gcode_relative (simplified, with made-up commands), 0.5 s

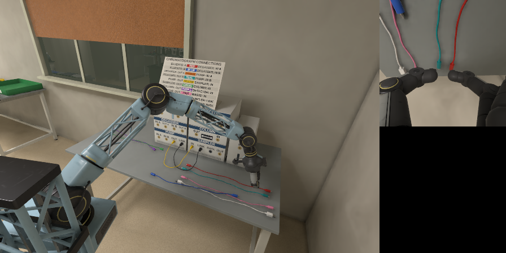R 473 -754 79, 0 -36 -93, 97 -23 9, 18, tips 0 -22 157, 30 125 157, 0 20 160, -30 125 157. Base. Camera -340 -492 774, 88 13 -45, 16 -99 4

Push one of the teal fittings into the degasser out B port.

G91 G1 X-6.3 Y-25.2 Z-22.3 A-0.3 B0.2 C-2.9 S18.1
